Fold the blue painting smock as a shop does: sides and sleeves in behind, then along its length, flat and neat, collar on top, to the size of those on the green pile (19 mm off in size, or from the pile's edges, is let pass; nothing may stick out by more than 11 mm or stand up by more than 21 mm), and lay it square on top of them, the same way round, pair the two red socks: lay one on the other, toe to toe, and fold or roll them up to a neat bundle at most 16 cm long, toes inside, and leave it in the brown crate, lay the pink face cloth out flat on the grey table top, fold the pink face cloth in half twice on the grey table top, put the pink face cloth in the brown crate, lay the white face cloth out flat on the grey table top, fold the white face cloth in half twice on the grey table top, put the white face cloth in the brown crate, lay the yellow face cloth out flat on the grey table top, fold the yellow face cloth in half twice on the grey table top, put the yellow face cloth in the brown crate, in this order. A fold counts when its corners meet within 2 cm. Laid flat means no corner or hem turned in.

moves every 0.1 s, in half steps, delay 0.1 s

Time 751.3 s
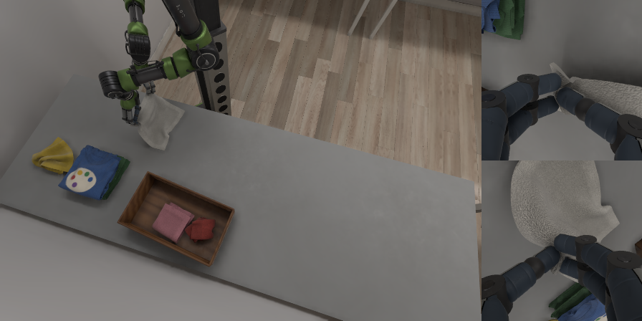C570 R391725416503590457562465430000t500490645i512502645m488503645e382655511 L380725377482593467524536590000t500504641i512491645m488491645e466654406

R517498497 L517500497 B504495500
R514500498 L514500498 B504496500
R512500500 L511498498 B503497500
R511500498 L511500498 B502497500
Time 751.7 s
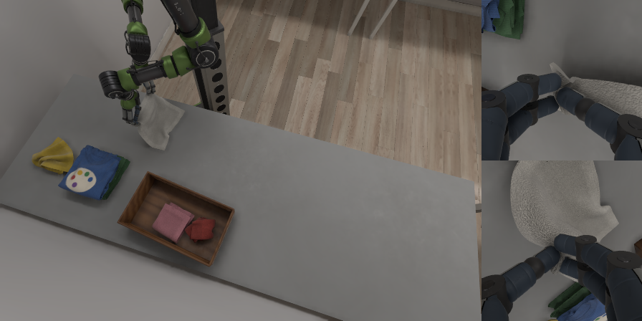C570 R392725416503590456562464430000t500490645i512502645m488503645e379656510 L380725377482593467524536590000t500504641i512491645m488491645e466653408

L509500497 B502498500
R506500499
L504498499 B501499500
hold
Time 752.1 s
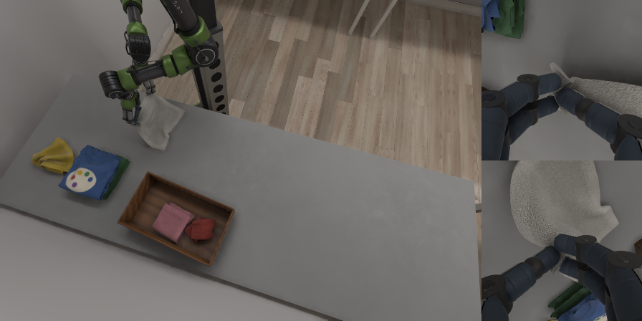C570 R392725416503590457562464430000t500490645i512502645m488503645e378656510 L380725377482593467524536590000t500504641i512491645m488491645e465653409

R502498500
R502498502
hold
hold
hold
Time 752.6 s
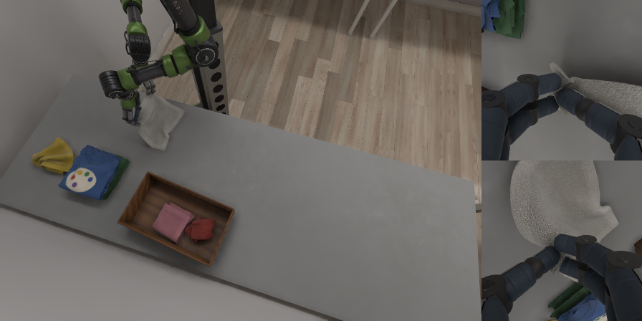C570 R392725416503590457562464430000t500490645i512502645m488503645e378656510 L380725377482593467524536590000t500504641i512491645m488491645e465653409

R487510504504500499500 L487510504502500498500
R475522506506502499500 L475522506505500497500
R466530508508502499500 L464530508507500495500
R464532508508504499500 L462532510509500495500
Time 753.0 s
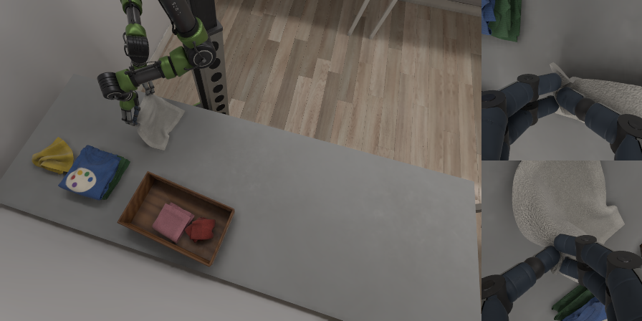C570 R388728417503591459562466429000t500490645i512502645m488503645e379656510 L377728378484594469525534591000t500504641i512491645m488491645e461654407

R462532510509504497500 L462532510509500495500
R464532510509502497500 L464532508509500495500
R464532510511502498500 L464530508507502495500
R464532510510502500500 L464530510507502495500
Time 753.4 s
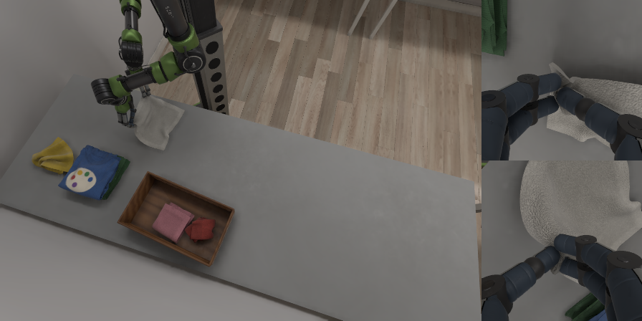C570 R381734418504593465560469426000t500490645i512502645m488503645e381656508 L370734379487596474526528592000t500505641i512491645m488491645e452656404

R464532508510504500500 L464532510509500495500
R464532510508504499500 L464532510509500495500
R464532508508504499500 L464532508509500497500
R466530510508502499500 L464530508507500497500
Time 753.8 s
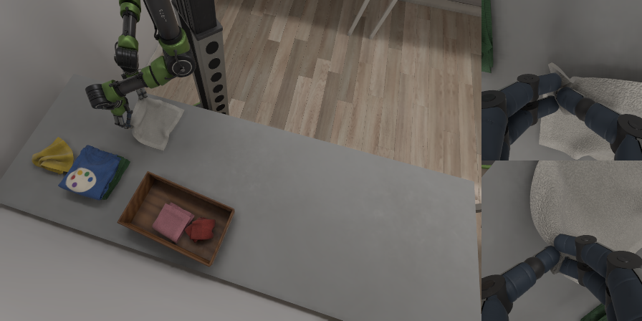C570 R376739420504595469558473423000t500490645i512502645m488502645e382657506 L364739381490597479527523593000t500505641i512491645m488491645e445657402

R468528509510502500500 L468528509507500497500
R470524509510502500500 L470524509507500495500
R470522507510502500500 L472522507507500495500
R472522509510502500500 L472520507507500497500
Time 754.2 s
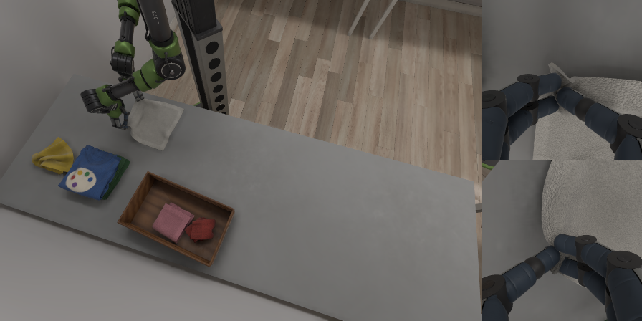C570 R369744421504597475557477421000t500490645i512502645m488502645e383657502 L358745382492598483527519594000t500505641i512491645m488491645e436657399

R472522507510502502500 L472520509507500497500
R472522509510502502500 L472520509507500497500
R472522509510502500500 L472522507507500497500
R472520507510502500500 L472522507507500497500
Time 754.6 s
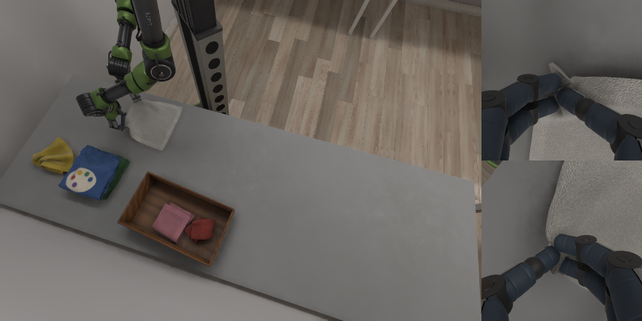C570 R364749423504598481556482419000t500490645i512502645m488502645e383657498 L353749384494599487528514595000t500505641i512491645m488491645e428657396

R472520507510502500500 L470522507507500497500
R472522507510502502500 L472520507507500497500
R472522509510502500500 L472520507507500495500
R474520510508500499500 L474520508507500497500
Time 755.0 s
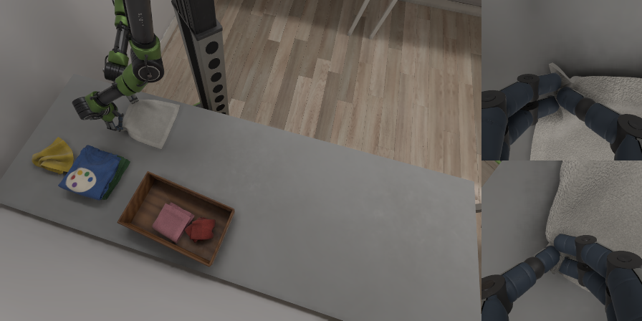C570 R359753424504599487555487418000t500490645i512502645m488502645e382657493 L347753385497600491528510596000t500505641i512491645m488491645e419655394

R483512507506500501500 L483512505
L493506503
L500500502500500500500m500515493
R502500500
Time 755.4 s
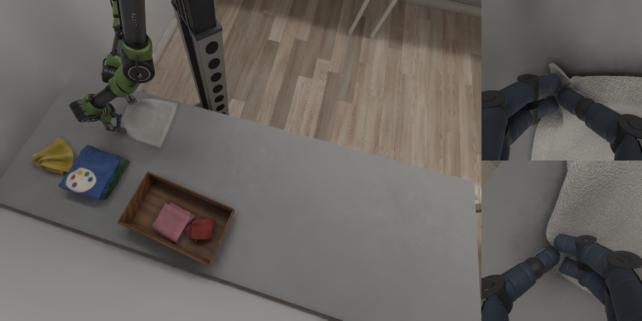C570 R356755425504599490555490417000t500490645i512502645m488502645e381657490 L344755386498600493528507596000t500505641i512491645m488491645e412653392

hold
hold
hold
hold
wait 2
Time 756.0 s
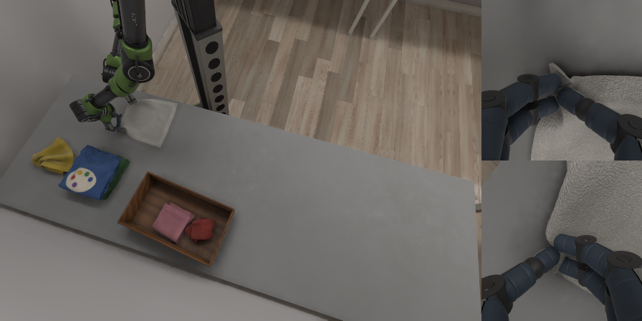C570 R356755425504599490555490417000t500490645i512502645m488502645e381657489 L344755386498600493528507596000t500505641i512491645m488491645e412653392

R500500502
hold
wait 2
R498498500 L496502499502500500500
R494498497502500500500 L492504497504500499500
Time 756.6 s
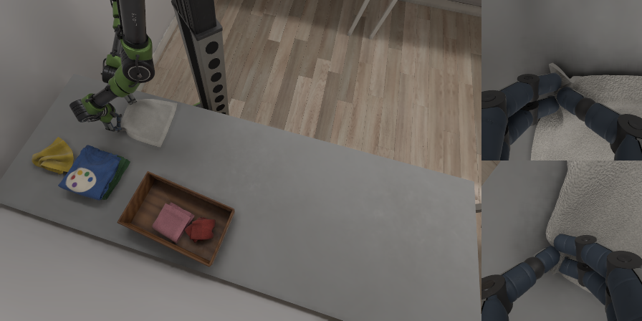C570 R355755425504599490555490417000t500490645i512502645m488502645e381657489 L344755386498600493528507596000t500505641i512491645m488491645e412653392

R490498496504500501500 L490506496504500499500
R489500496 L489506494504500499500
R490500498504500503500 L490508496506500499500
R490500498504500503500 L489506496506500499500
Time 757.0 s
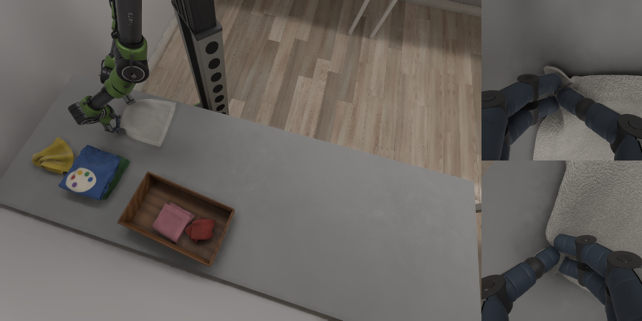C570 R353755424504600492555491417000t500490645i512502645m488502645e381657487 L342757385499600496528504596000t500505641i512491645m488491645e408652391

R492498499504500503500 L494506497
R494498499504500501500 L494506499502500498500
R498498500504500501500 L498508500
R498498500504500503500 L496506499
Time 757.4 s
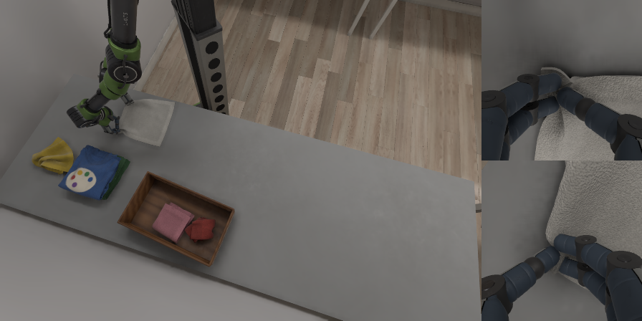C570 R352755423503600494555494417000t500490645i512502645m488502645e380657485 L341758385500600499528501596000t500505641i512491645m488491645e402650388

R498498500504500503500 L498508500502500500500
R498498500 L498506500
R500498500502500500500 L500504500
R500498502
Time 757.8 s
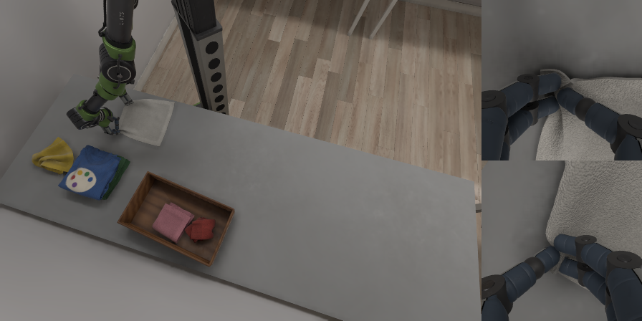C570 R351755423502600496555496417000t500490645i512502645m488502645e380657484 L340760384500600500528500596000t500505641i512491645m488491645e399648387

hold
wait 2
L500500498t500485492
L499500496t500494497i500507496m500507496
L499500494t500512503i500491501m500491501
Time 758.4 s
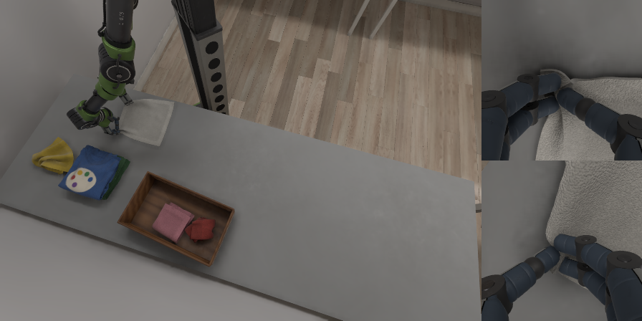C570 R351755423502600497555496417000t500490645i512502645m488502645e379657484 L340760384500600500528500596000t500505641i512491645m488491645e398647387

L499500494t500525505i500480502m500480502
L499500494t500527505i500478502m500478502
L499500494t500525502i500482501m500481501
L501500494t500518500i500488500m500487500
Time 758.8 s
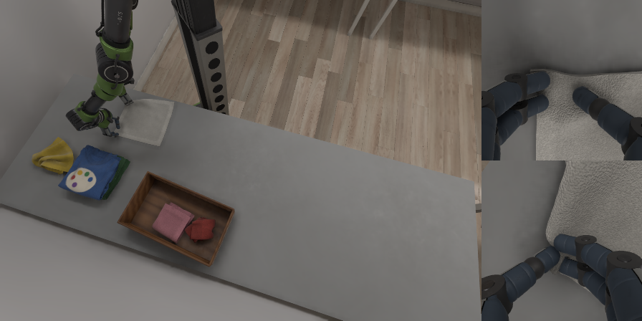C570 R351755423502600497555496417000t500490645i512502645m488502645e379657484 L340760383500600500528500596028t500523645i512478646m488478646e397646386

L501500494t500513500m500490500
L501500494i500499500m500498500
L499500494t500503501i500503500m500503500
L499500494t500500501
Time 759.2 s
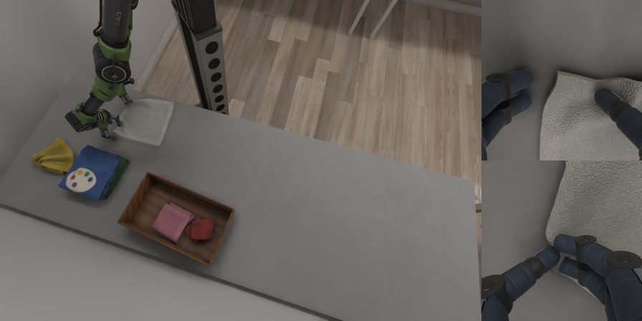C570 R351755423502600497555496417000t500490645i512502645m488502645e379657484 L339760382500600500528500596056t500539645i512467646m488465646e395646385

L499500494t500497501
L501500494t500494501m500502500
L499500494t500493500
L501500492t500492500
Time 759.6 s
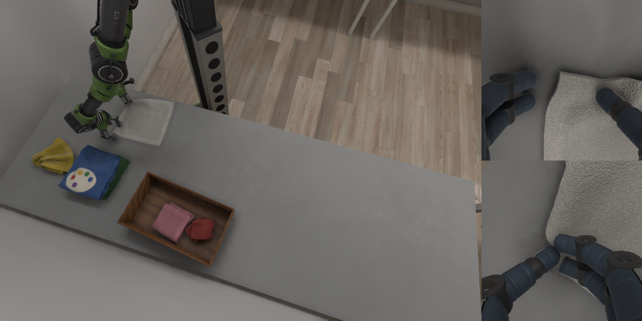C570 R351755423502600497555496417000t500490645i512502645m488502645e379657484 L339760380500600500528500596053t500539646i512470646m488469646e393644384

L499500492t500492500
L501500494t500493500
L501500496
hold
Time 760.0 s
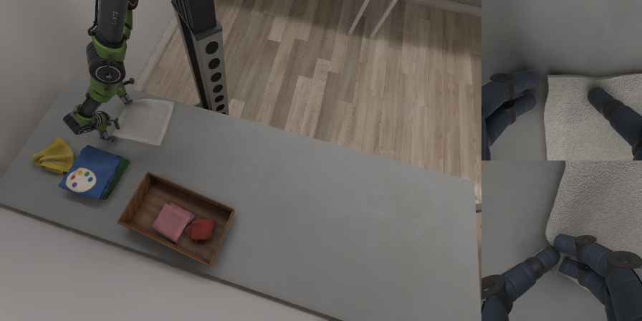C570 R351755423502600497555496417000t500490645i512502645m488502645e379657484 L338760379500600500528500596045t500532646i512470646m488470646e392643383

hold
hold
L502490500
R502498500 L502480500
L504472501
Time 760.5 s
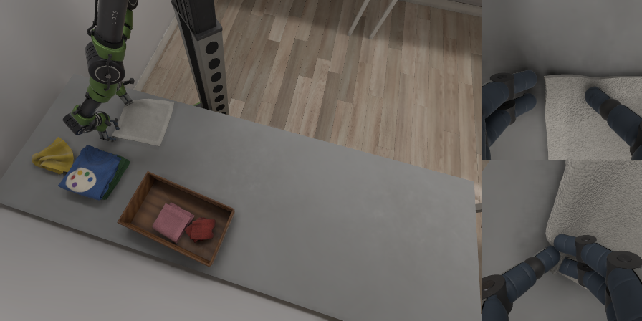C570 R351755423502600497555496417000t500490645i512502645m488502645e379657484 L338759379500600500528500596043t500530646i512470646m488470646e392644383

L502466500t500501499
R502498500 L502466500t500502499
R502496498 L504466499t500502500
R502496498502500500500 L518466489500494500500
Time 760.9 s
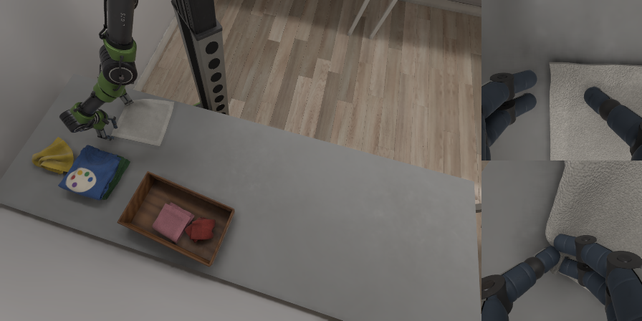C570 R351755423502600497555496417000t500490645i512502645m488502645e380657484 L338753378500600500528500596043t500530645i512470646m488470646e402649386

R502494498 L532462477500490500500
R502494498502500502500 L546462467500486500500
R502492498502500502500 L549462464500484500500
R504494501504500503500 L549462464500482500500
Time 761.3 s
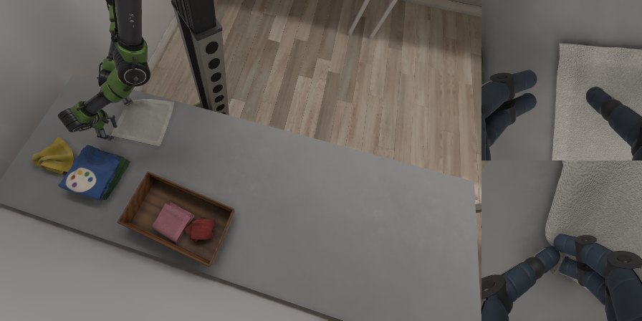C570 R351754423501600497555497417000t500490645i512502645m488502645e379657483 L343748375500600500523500597044t500531646i512470646m488470646e410652388

R502494500 L547462465500482498500
R502494500 L547462465500484498500
R502494498502500500500 L549464464498482500500
R502492498504500501500 L559474465498478502500
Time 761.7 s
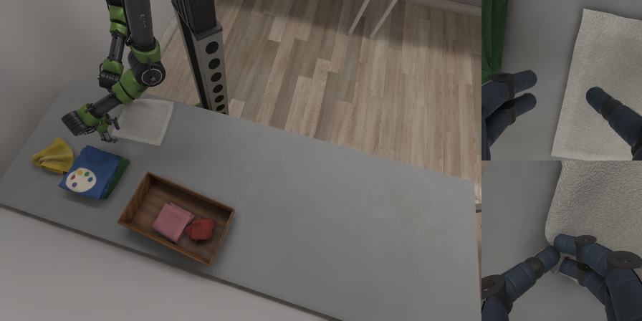C570 R352753422500600499556499417000t500490645i512502645m488502645e379656483 L351741368500600500513500599044t500531646i512470646m488470646e420655390

R502492498506500503500 L570484469496472501500
R504492499505500505500 L576492472496470501500
R505492497505500505500 L578494473494468501500
R505492497506500503500 L578496471493468503500
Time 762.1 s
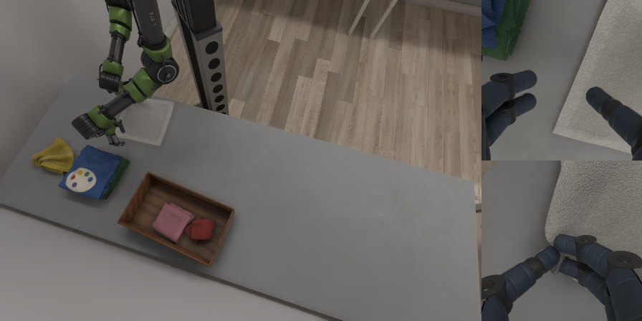C570 R352752422499600502555502417000t500490645i512502645m488502645e379656481 L363737362499600499497501600044t500531646i512470646m488470646e431657394

R503492496506500503500 L580496471493468503500
R502492498508500503500 L578496471494468501500
R502492498507500505500 L577496475496470501500
R503494496507500505500 L572500484496474501500
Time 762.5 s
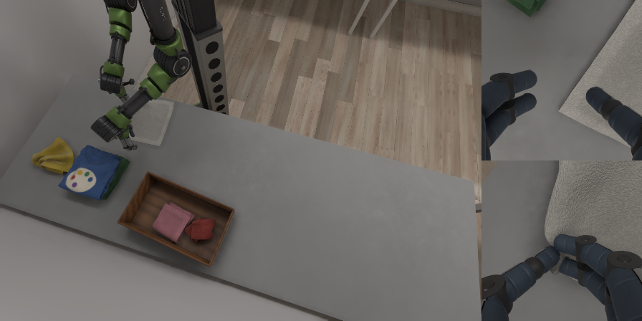C570 R352750421496600506555507417000t500490645i512502645m488502645e379656479 L377736357498600495477504597044t500531646i512470646m488470646e441657402

R503494494509500506500 L566502495498478502500
R503494494511500506500 L560504502498480500500
R505494495511500508500 L559504502500480500500
R505494495511500508500 L558504504500482500500
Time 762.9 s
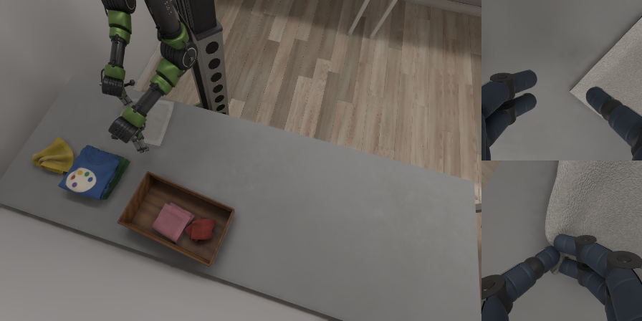C570 R353749420492599512555514418000t500490645i512502645m488502645e379655473 L390737355498600494461505592044t500531646i512470646m488470646e446656411

R505496497509500508500 L556502504500482500500
R502496498508500503500 L540502505
L520500503498494500500
hold
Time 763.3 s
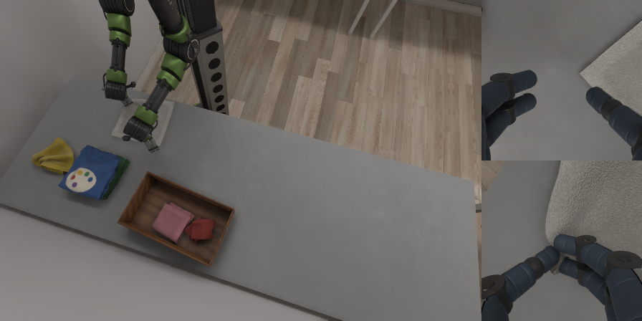C570 R353749420489598517554520419000t500490645i512502645m488502645e379654470 L399738355498600494453504588044t500531646i512470646m488470646e447655416

hold
L502500502500500500500
hold
hold
R501500508
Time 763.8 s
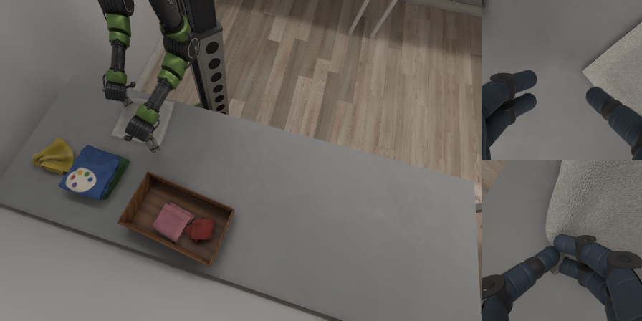C570 R353749420489598518554521419000t500490645i512502645m488502645e379654469 L399738355498600493452505588044t500531646i512470646m488470646e447655416

R500502514
R497504520
R497504520
R496504522
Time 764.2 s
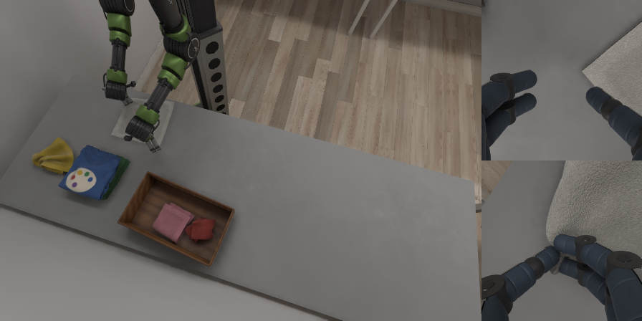C570 R353749421489598518554521419000t500490645i512502645m488502645e379654471 L399738355498600493452505588044t500531646i512470646m488470646e447655416

R497506520
R498508514
R501510506
R502512502
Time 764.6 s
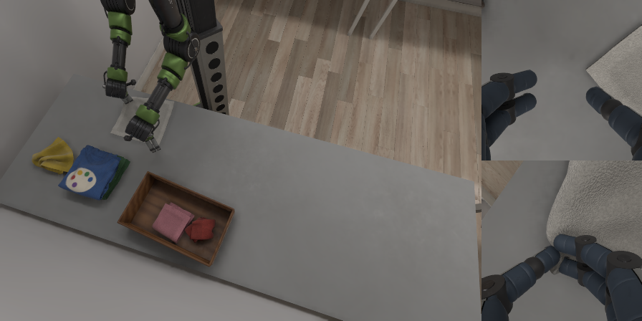C570 R352751424489598518554521419000t500490645i512502645m488502645e379655473 L399738355498600493452505588044t500531646i512470646m488470646e447655416

R502512500
R503512496498502500500
R503510492496502499500
R506510491494504497500
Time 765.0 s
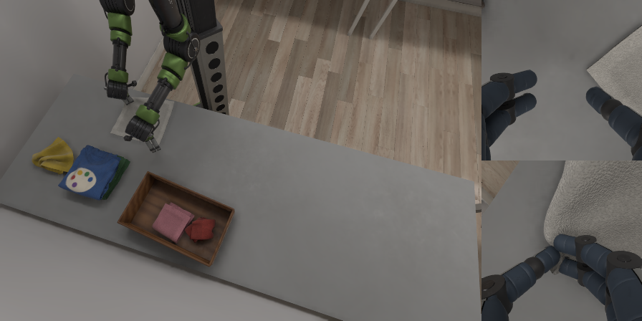C570 R352753424489598517554521419000t500490645i512502645m488502645e379654471 L399738355498600493452505588044t500531646i512470646m488470646e447655416

R506510491494502497500
R506510491494502497500
R504510490494502497500
R504510489494504497500
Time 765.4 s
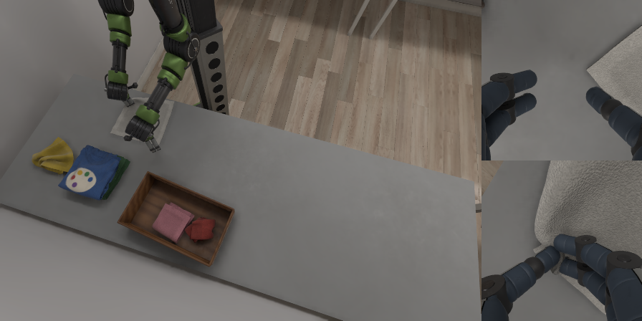C570 R353755422491598515553517417000t500490645i512502645m488502645e379654470 L399738355498600493452505588044t500531646i512470646m488470646e447655416

R506510489494504497500
R506510491492504497500
R503510494491504494500
R503510496489506494500
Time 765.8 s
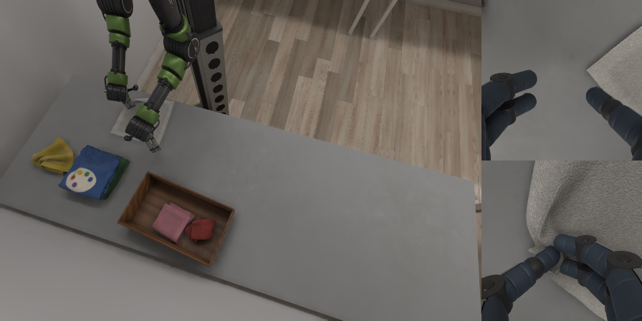C570 R354757420493599511552513415000t500490645i512502645m488502645e378653468 L399738355498600493452505588044t500531646i512470646m488470646e447655416

R503510496489506494500
R503512494489506494500
R503512494489506494500
hold
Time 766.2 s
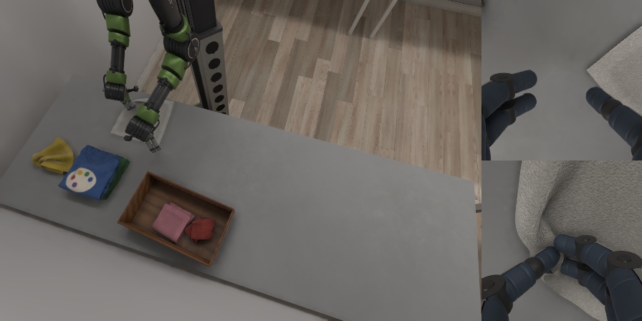C570 R354759418497600505549506413000t500490645i512502645m488502645e378654469 L399738355498600493452505588044t500531646i512470646m488470646e447655416

hold
hold
R499504504i500484491
R497506508t500515492i500493496m500493496
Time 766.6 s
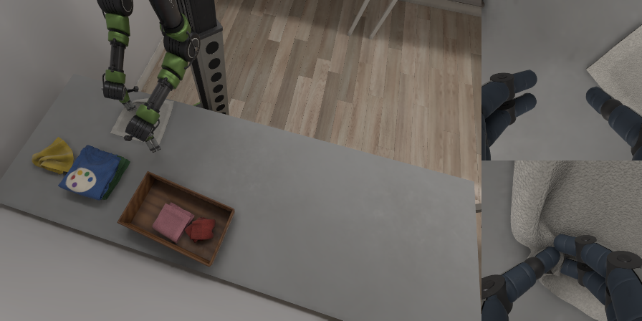C570 R354759418499600502547503412000t500490645i512502645m488502645e377654470 L399738355498600493452505588044t500531646i512470646m488470646e447655416

R496506511t500495499i500512501m500512501
R493504515t500481501i500524501m500521501 L500498502
R493504517t500478502i500527502m500524502
R493502515t500477502i500522501m500522501
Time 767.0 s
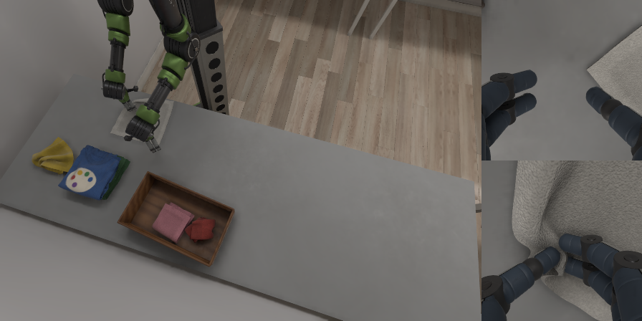C570 R354760419499600502548502412006t500487643i512510645m488510645e377654471 L399738355498600493452505588044t500531646i512470646m488470646e447655416

R495502515t500483501i500516500m500516501
R495502515t500488500i500511500m500512500
R496502513i500509500
R496502513t500503500i500499500m500498500
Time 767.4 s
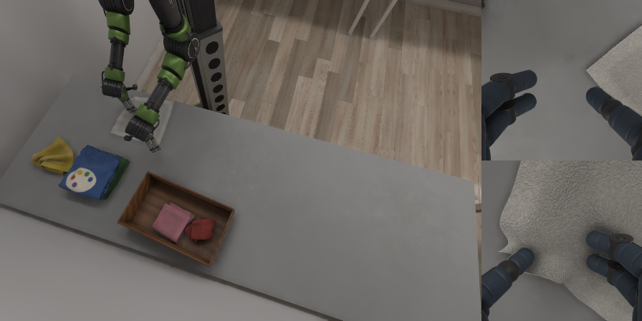C570 R352759421499600502547502412049t500465645i512531646m488531646e377655474 L399738355498600493452505588044t500531646i512470646m488470646e447655416

R496502513t500515498i500489499m500488499
R495502515t500526494i500480497m500480497
R493502515t500528491i500477495m500478495
R493500515t500518494i500484496
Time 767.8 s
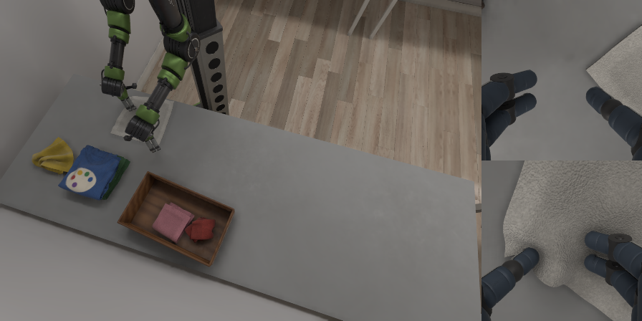C570 R351760423499600502548502412032t500475644i512525645m488524645e378655476 L399738355498600493452505588044t500531646i512470646m488470646e447655416

R494500513t500505500i500493499m500493499
R496500513t500496504i500500502m500499502
R496500513t500494505i500502503m500501503
R496500513t500495503i500502502m500502502
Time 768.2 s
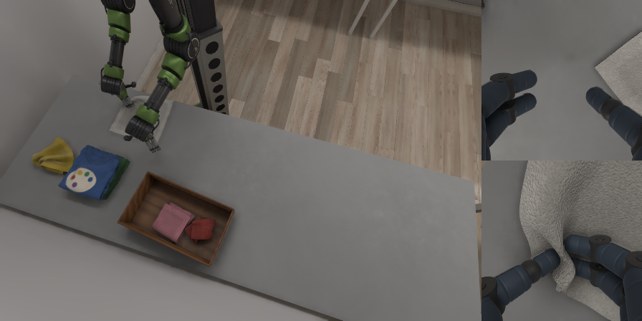C570 R350760425499600502548502412005t500490640i512512643m488512643e378656477 L399738355498600493452505588044t500531646i512470646m488470646e447655416

R496500513t500496502
R496500511i500501501m500501501
R496500510t500497501m500501501
Rt500498501i500502501m500502501
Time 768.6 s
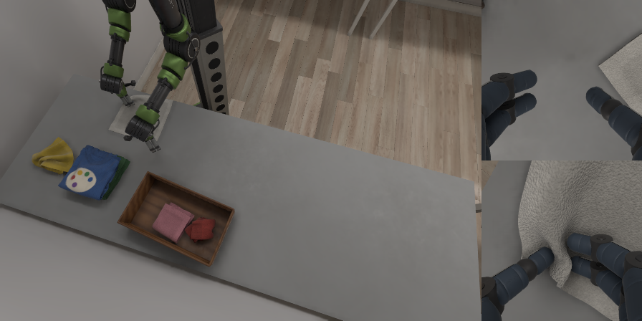C570 R349760427499600502548502412012t500484643i512514645m488514645e378656479 L399738355498600493452505588044t500531646i512470646m488470646e447655416

Rt500498501
Rt500498501
Ri500501501
R502498502498500500500m500501501
R502490502496500497500
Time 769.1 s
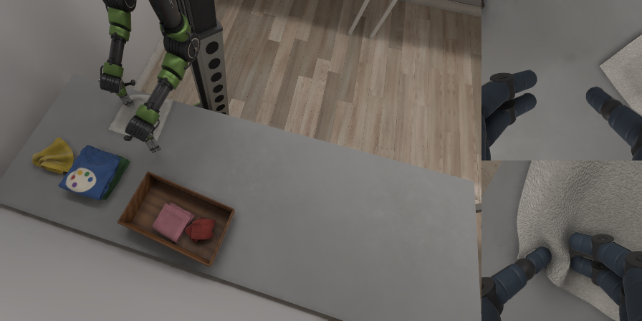C570 R349760428499600502548502412016t500482645i512515646m488515646e378656480 L399738355498600493452505588044t500531646i512470646m488470646e447655416

R502480502494500497500i500501501
R500472502492500497500
R500470502490500496500
R501470504491500494500
